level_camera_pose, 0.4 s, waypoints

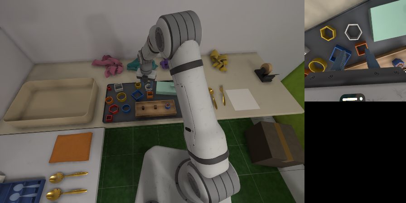R -34 668 573, 0 100 -1, 97 0 -23, 48. Camera 1559, 0 83 56, 100 0 0
R492667393500600499597500477048

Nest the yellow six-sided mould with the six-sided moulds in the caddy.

R475673409500600500593500463048
